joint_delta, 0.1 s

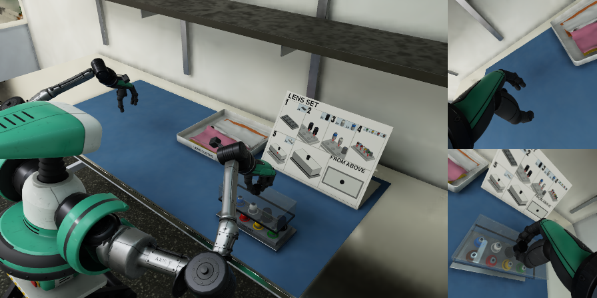R joints 111 81 -80 117 -107 80 -135, 508 -342 153, 6 0 -100, 98 -17 6, 14, tips 15 31 124, 24 60 125, 6 60 125, -10 43 56, -22 42 50. L joints 118 70 -86 97 74 -82 40, 566 379 170, -1 1 -100, -97 -26 1, 59, tips 15 -10 125, 24 -83 126, 6 -84 125, -10 -40 66, -21 -39 60. Torso joints 208. Base. Camera -241 -873 906, 62 55 -55, 66 -75 0

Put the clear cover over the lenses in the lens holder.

R488509494511491485506486t502519493i498489496m500491496r500500500l500500500 L500500500500500500500499t500500500i500501500m500500500r500500499l500500500 B500500500
